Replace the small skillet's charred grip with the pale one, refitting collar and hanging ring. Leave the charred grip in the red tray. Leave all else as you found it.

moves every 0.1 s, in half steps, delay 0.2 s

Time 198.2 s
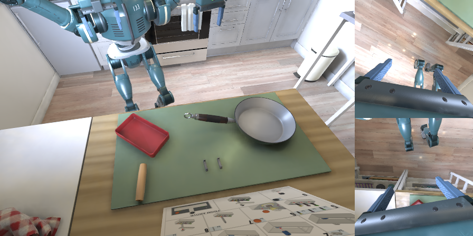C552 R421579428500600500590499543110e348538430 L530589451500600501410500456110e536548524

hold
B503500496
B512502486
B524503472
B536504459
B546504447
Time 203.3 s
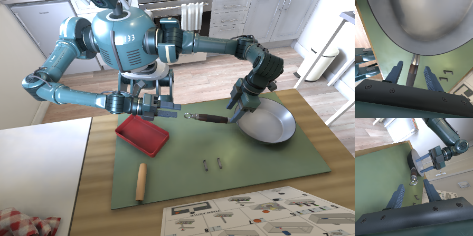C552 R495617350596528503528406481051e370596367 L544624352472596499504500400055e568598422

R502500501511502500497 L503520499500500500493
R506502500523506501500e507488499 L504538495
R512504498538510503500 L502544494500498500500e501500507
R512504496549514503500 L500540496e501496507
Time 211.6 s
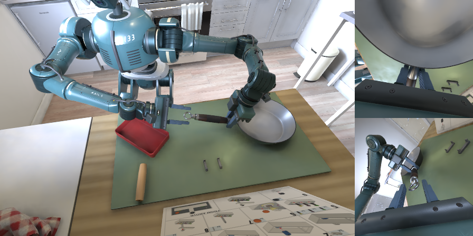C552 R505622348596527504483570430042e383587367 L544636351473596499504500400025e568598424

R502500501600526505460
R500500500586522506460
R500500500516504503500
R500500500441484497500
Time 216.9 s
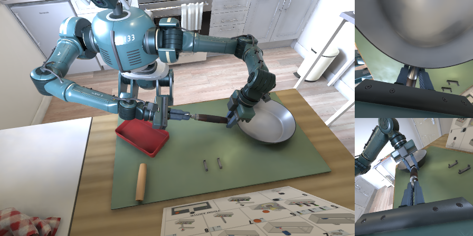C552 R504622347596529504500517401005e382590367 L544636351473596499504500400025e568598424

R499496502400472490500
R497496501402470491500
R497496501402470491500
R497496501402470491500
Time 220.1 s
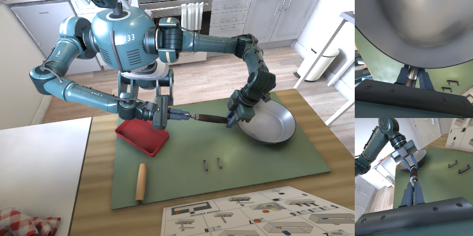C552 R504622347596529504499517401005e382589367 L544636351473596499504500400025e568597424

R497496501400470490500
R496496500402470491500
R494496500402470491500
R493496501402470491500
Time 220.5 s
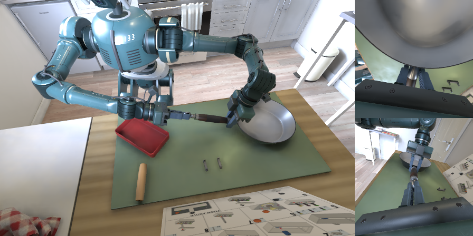C552 R504622347596529504517453414005e381594367 L544636351473596499504500400025e568597424

R493496501407472494500
R493496501441482495500
hold
hold
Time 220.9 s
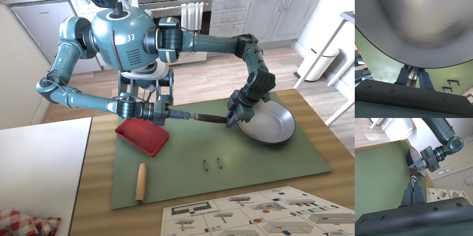C552 R504621347596528503528407478005e380601368 L544636351472596499504500400025e568597424

R494498500503498499500
hold
hold
R500500500500500500500
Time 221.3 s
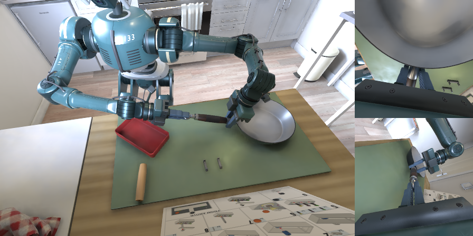C552 R504621347596528503528406482005e380602368 L544636351472596499504500400025e568597424

hold
hold
hold
R500500500500500500500
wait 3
R500500500509502499537
R497498501547512502500
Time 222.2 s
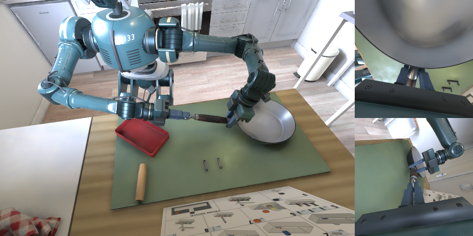C552 R504621347596528503528406483005e380602368 L544636351472596499504500400025e568597424

R495498502583522504500
R497498503598526504500
R499500502600528505500
R502502501602528506500
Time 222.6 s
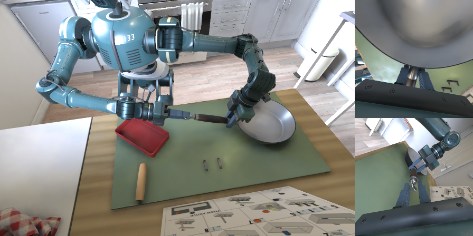C552 R504621347596528504526416452026e380600367 L544636351473596499504500400025e568597424

R502500501602528506500
R502500501600528505500
R502500501600528505500
R502500501600528505500e508468501 Le500500500
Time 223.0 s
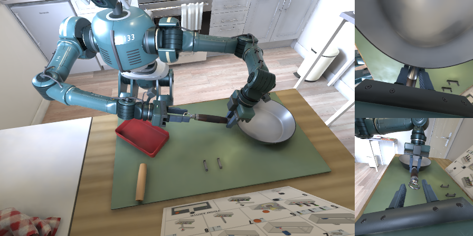C552 R503621348596528504512475404042e380595367 L544636351473596499504500400025e568597424

R501500498599528507500
R500500500601528508500
R502500501602528506500
R502502501600528505500
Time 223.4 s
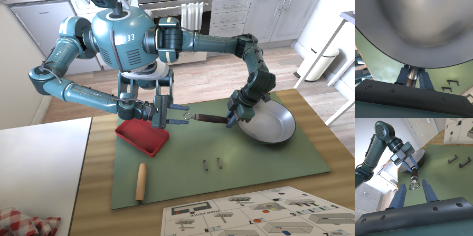C552 R504621347596528504490547412042e382588367 L544636351473596499504500400025e568597424

R502502501600528505460
R502500501602528506460
R502500501586524506460
R500500500514504502500
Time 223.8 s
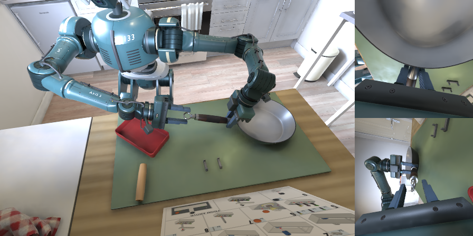C552 R504621347596527504476590463042e383584368 L544636351473596499504500400025e568597424

R500500500441484497500
R500500500405474495500
R498500499398472494500
R498500499398472494500
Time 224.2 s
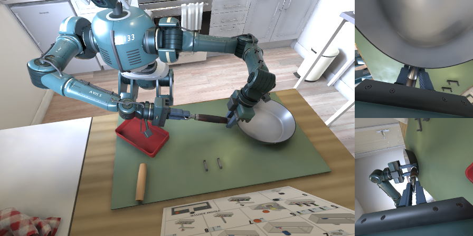C552 R504621348596528504473595488006e384583368 L544636351473596499504500400025e568597424

R498498499399472492500
R498498499399472492500
R500496500401472493500
R500496500401472493500e494520498
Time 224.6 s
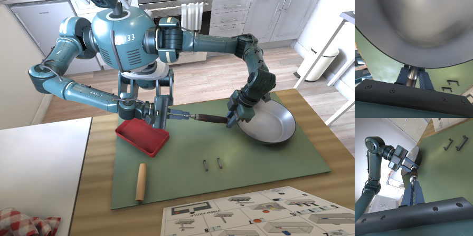C552 R504622348596528504484566427005e382588367 L544636351473596499504500400025e568597424

R498496499399470492500
R498496499399470492500
R496496500400470490500
R496496500402470491500
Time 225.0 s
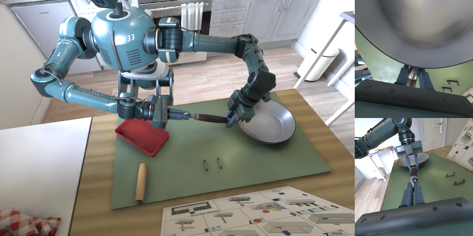C552 R504622347596529504505498400005e381592367 L544636351473596499504500400025e568597424

R495494502399470492500
R493494501399470492500e490530502
R493496501408472492500
R493496501444482494500
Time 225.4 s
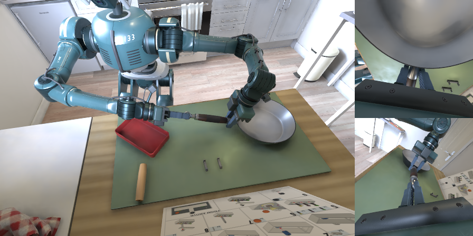C552 R504622347596529503525425439005e380598367 L544636351472596499504500400025e568597424

R493496501479492498500
hold
hold
R500500500500500500500
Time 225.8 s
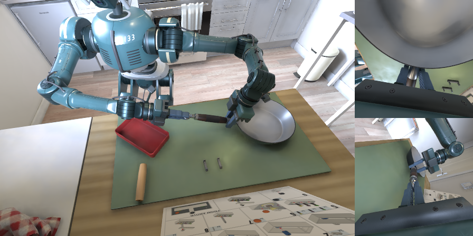C552 R504621347596528503528406481005e380602368 L544636351472596499504500400025e568598424

hold
hold
hold
R500500500500500500500
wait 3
